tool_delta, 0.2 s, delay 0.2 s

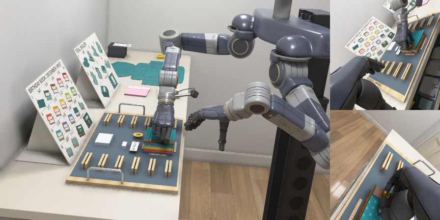R 57 705 1619, 0 100 0, -6 0 -100, 3, tips 17 35 107, 18 63 108, 7 43 74, -10 41 66, -22 39 60. L 169 556 1345, -18 97 18, 70 26 -67, 96, tips 15 12 123, 21 -106 124, 4 -106 125, -13 -107 122, -28 -104 102. Base. Camera 763, 2 34 94, 100 -7 0

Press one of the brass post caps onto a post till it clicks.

R500501496500500500501t500498499i500498499m500500497r500500497l501500498 L500500500t500500500 B500500500
